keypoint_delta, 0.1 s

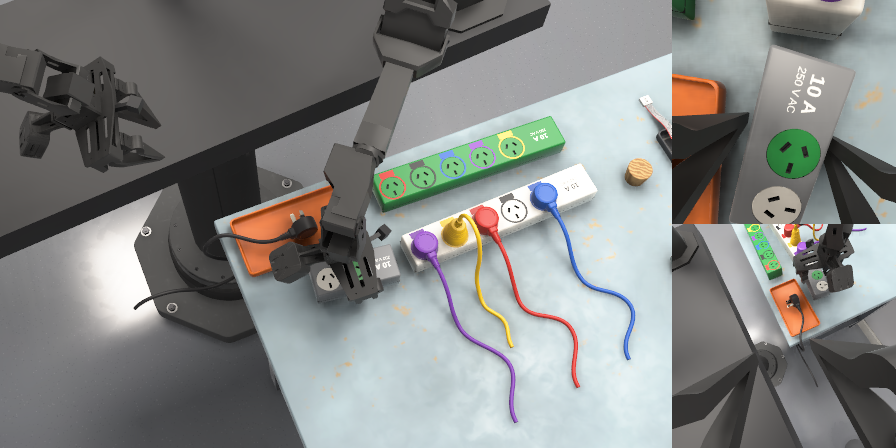R -221 1043 605, 56 83 5, 19 -6 -98, 50. L 61 1276 515, 14 99 5, 28 1 -96, 66. Camera 2094, 2 91 42, 100 -2 0

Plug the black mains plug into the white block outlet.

R531531484489499516504501510 L508477502478503507484502488
